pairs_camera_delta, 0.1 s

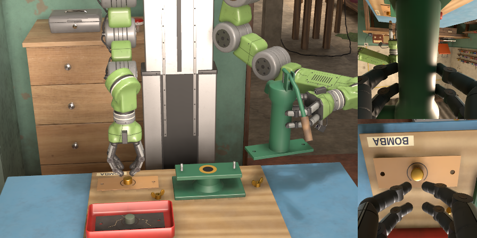R -148 141 1631, 0 92 40, 100 -3 6, 14, tips 19 -16 147, 18 15 147, -18 15 147, -18 -16 147. L 288 -13 1578, -93 25 -29, 37 38 -85, 51, tips 19 32 146, 18 -34 146, -18 -34 146, -18 33 146. Base. Camera 864, -1 -91 -40

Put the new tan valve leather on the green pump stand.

R: position x=-3 y=+5 z=+27 rotation rx=+0.6 ry=+0.0 rz=-0.1 thumb thumb_x=+0 thumb_y=+1 thumb_z=+0 index index_x=+0 index_y=-1 index_z=-1 middle middle_x=+0 middle_y=+0 middle_z=+0 ring ring_x=+0 ring_y=+0 ring_z=+0 | L: position x=+0 y=-3 z=-1 rotation rx=-0.3 ry=-0.1 rz=+0.0 grip=-15 thumb thumb_x=-1 thumb_y=-28 thumb_z=-10 index index_x=+0 index_y=+41 index_z=-17 middle middle_x=+0 middle_y=+41 middle_z=-17 ring ring_x=+0 ring_y=-41 ring_z=-16 | base forward=+0 left=+0 turn_left=+0.0
